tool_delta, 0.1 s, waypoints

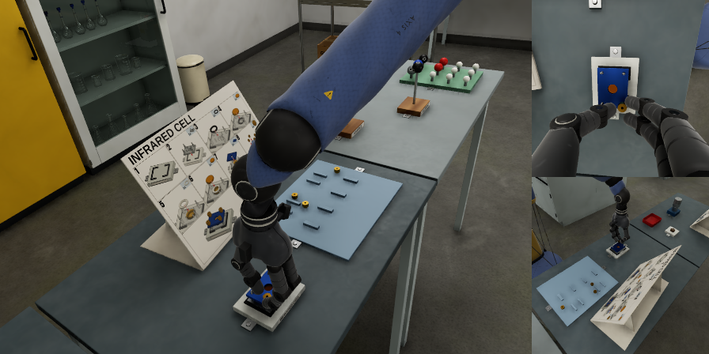R -63 622 528, -5 100 3, 79 6 -60, 12, tips 0 -18 176, 15 17 178, -15 16 178. Camera 684, -6 57 82, 100 10 0

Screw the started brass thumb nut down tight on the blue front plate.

R498501500500500434499t500501500i500500500m500500500
